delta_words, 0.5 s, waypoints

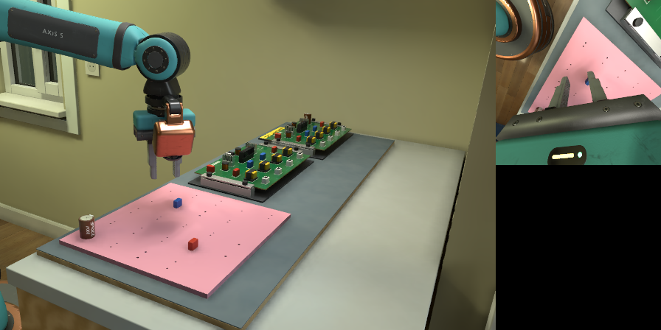R -149 325 860, 0 100 1, 93 0 36, 35. Camera 409, 2 33 94, 100 -5 0

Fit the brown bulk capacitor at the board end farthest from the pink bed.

R left 96 down 2 near 148 ccw 38
